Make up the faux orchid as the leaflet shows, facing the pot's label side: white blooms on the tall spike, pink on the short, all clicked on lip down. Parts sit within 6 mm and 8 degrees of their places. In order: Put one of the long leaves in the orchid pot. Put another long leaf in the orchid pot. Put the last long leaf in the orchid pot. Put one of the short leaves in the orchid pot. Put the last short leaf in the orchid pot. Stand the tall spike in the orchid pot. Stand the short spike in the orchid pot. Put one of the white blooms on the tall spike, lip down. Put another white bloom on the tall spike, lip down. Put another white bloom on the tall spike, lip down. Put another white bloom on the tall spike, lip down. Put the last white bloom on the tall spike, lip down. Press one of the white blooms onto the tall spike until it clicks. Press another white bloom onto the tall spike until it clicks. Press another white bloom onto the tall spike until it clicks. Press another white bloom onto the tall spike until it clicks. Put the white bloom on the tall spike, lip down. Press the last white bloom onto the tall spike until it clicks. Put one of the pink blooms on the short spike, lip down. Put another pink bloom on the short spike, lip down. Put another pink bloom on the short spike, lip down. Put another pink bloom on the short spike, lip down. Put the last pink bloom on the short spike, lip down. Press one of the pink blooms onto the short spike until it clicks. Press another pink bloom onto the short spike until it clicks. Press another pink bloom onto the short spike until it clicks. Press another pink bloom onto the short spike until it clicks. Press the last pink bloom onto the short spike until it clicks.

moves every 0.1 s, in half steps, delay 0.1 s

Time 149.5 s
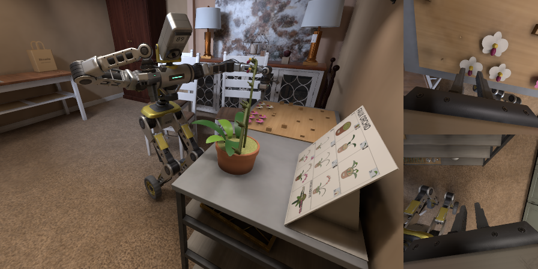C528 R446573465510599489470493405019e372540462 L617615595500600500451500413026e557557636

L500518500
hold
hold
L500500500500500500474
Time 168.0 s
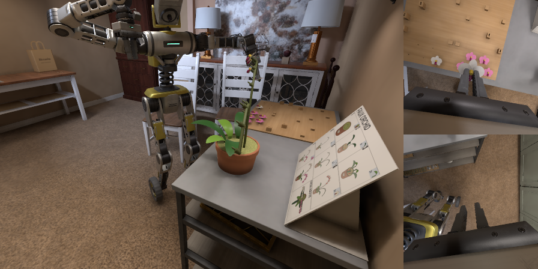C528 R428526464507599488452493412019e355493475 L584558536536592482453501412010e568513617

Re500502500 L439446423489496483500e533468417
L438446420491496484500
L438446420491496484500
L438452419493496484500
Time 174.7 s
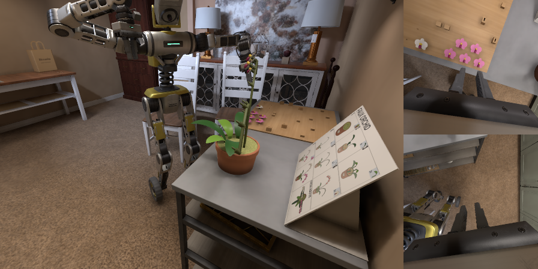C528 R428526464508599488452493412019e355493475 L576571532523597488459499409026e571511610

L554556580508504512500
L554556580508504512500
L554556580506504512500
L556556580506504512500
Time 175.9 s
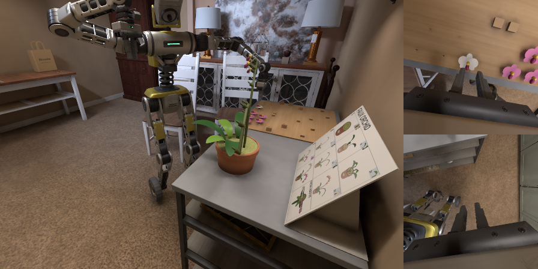C528 R429526464508599488452493412019e355493475 L607607578500600500451500413026e564517624

L503518505
hold
hold
hold
L500520500
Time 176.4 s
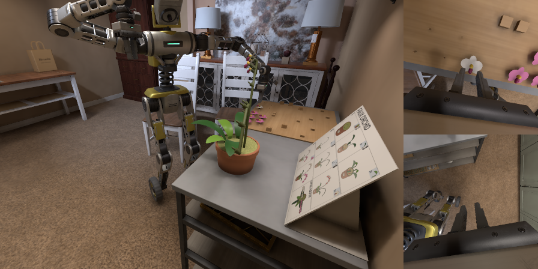C528 R428526464508599488452493412019e355493475 L607610578500600500451500413026e565517622

L500542500
L500546500
L500534500
L500518500
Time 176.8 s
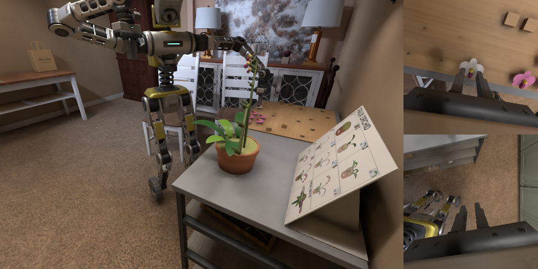C528 R429526464508599488452493412019e355493475 L607617578500600500451500413026e568517617

L500506500
hold
L500500500500502500474
hold
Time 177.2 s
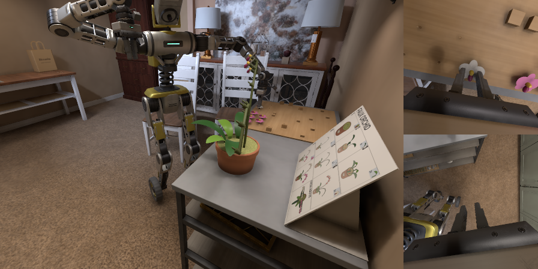C528 R428526464508599488452493412019e355493475 L607618578500600500451500413026e568517617

L500502500500500500500
hold
hold
hold
L498478500
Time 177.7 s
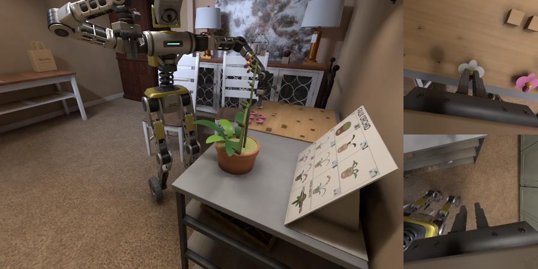C528 R428526464508599488452493412019e355493475 L607618578500600500451500413010e568517617

L497450497500496498500
L485424484502490490500
L472414469504484484500
L459416454504478480500
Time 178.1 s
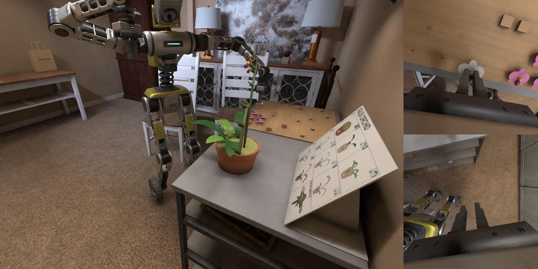C528 R428526464508599488452493412019e355493475 L604604575506600501457504410010e562517626

L447426443503476478500
L438432437501476478500
L434434436501476478500
L434434440501476478500
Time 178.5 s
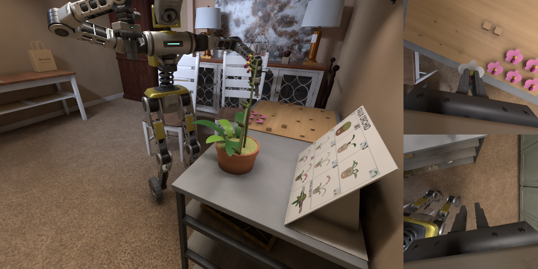C528 R428526464507599488452493412019e355493475 L592589562522597505475511404010e562516627

L435432444501478478500
L436426449503478478500
L437422453503476478500
L436422457503476476500
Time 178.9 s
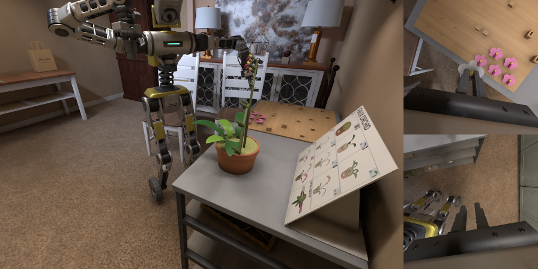C528 R428526464507599488452493412019e355493475 L579575553536593510491514401010e568514616

L437420461503478476500e536468404
L437416463503480476500e529454388
L438416466503480476500e518436381
L443424471503480478500e502412390
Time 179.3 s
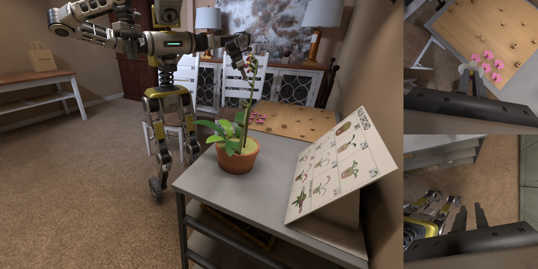C528 R428527464507599488452493412019e355493475 L566557545550585518509515402010e574505594

L454436477503482478500e487402405
L472458488502486484500e481426436
L487478495500490490500e487460466
Le492482488
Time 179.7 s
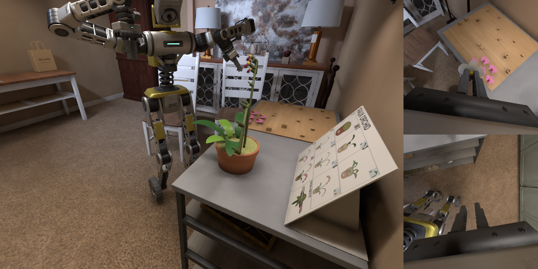C528 R428526464508599488452493412019e355493475 L557546541560577524522514403010e571490580

L500500500500498498500
L500500500
hold
hold
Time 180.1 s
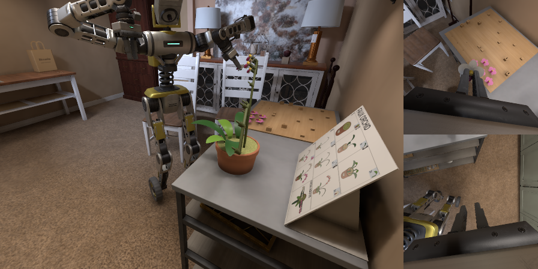C528 R428526464508599488452493412019e355493475 L557545541560576525524514404010e571489579

B502500494
B504500483
B508500470
L498500498 B511500459
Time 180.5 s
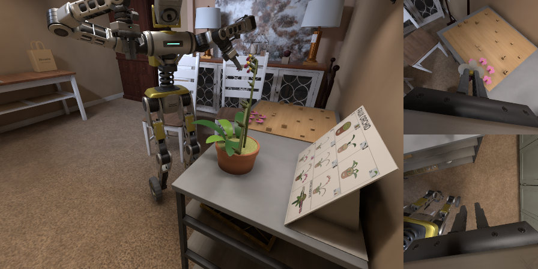C528 R425526463507599487448493415019e352493478 L557545534561576523519513403010e572489572

R498500500 B514499448
L501500496 B516499439
L498500498 B518499432
L498500498500502500500 B519499427
